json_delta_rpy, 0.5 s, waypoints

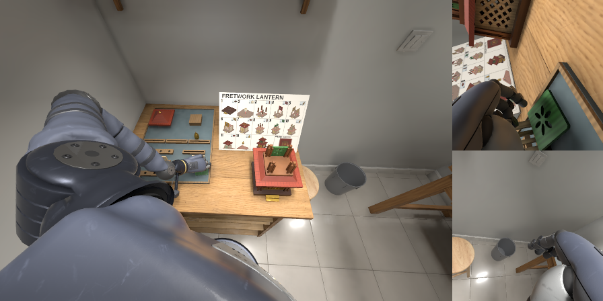R 530 -290 531, 0 0 -100, 100 0 0, 96, tips 15 -12 123, 21 106 124, 4 106 125, -13 107 122, -28 104 102. L 368 378 40, 48 37 -79, -64 77 -3, 49, tips 15 -4 124, 15 -93 126, 6 -44 74, -10 -40 66, -21 -39 59. Base. Head 35 56. Camera 108 41 767, 46 32 -83, 58 -82 0

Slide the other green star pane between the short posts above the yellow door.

{"right": {"position": {"x": -0.1, "y": -0.1, "z": 0.0}, "thumb": {"thumb_x": 0.0, "thumb_y": 0.1, "thumb_z": 0.0}}, "left": {"position": {"x": 0.6, "y": -0.9, "z": -11.3}, "rotation": {"roll": -0.1, "pitch": 0.0, "yaw": 0.0}, "grip": 0.50, "thumb": {"thumb_x": 0.0, "thumb_y": -1.3, "thumb_z": -0.1}, "index": {"index_x": 0.0, "index_y": 2.3, "index_z": 0.0}, "middle": {"middle_x": 0.2, "middle_y": -0.1, "middle_z": 0.5}, "ring": {"ring_x": 0.0, "ring_y": 0.0, "ring_z": 0.8}, "little": {"little_x": 0.1, "little_y": 0.0, "little_z": 0.9}}, "head": {"pan": -0.2, "tilt": 0.0}}
